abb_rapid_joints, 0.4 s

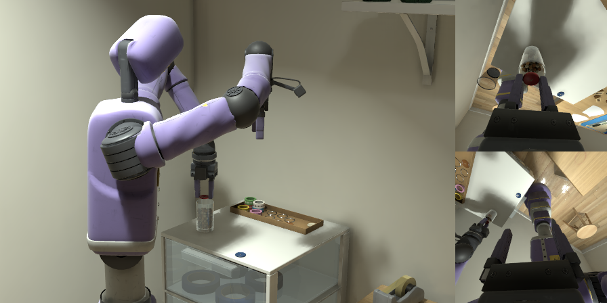R joints 112 0 -73 73 -75 111 -101, 322 62 353, 0 0 -100, 0 -100 0, 68. L joints -12 122 -30 130 89 -36 108, 206 320 110, 0 0 -100, 95 -32 0, 28. Torso joints 460. Camera 133 -1404 696, 8 96 -26, 100 -8 0
T_ROB_R: MoveAbsJ [111.7,-0.3,-72.9,73.3,-75.5,111.0,-100.9], vmax, fine, tool0;
T_ROB_R: g_MoveTo 68.0;
T_ROB_L: MoveAbsJ [-11.6,122.1,-29.9,130.3,88.8,-36.3,107.7], vmax, fine, tool0;
T_ROB_L: g_MoveTo 27.6;
Set_torso [459.6];

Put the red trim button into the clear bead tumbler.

T_ROB_L: MoveAbsJ [-13.6,120.5,-28.6,129.4,86.8,-36.6,109.1], vmax, fine, tool0;
T_ROB_L: g_MoveTo 21.8;
